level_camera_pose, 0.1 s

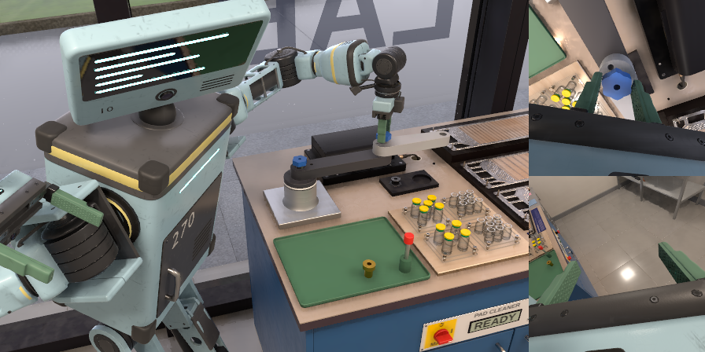R -275 411 523, 88 42 -22, -23 -4 -97, 110. L 297 668 1275, 0 100 0, 43 0 91, 41. Base. Camera 860, -3 52 85, 100 5 0
R431603381588542478477496403110 L574667569500600500543500591041 B500500500

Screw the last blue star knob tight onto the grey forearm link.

R431603381588542477477496403110 L574667569500600500581500558031
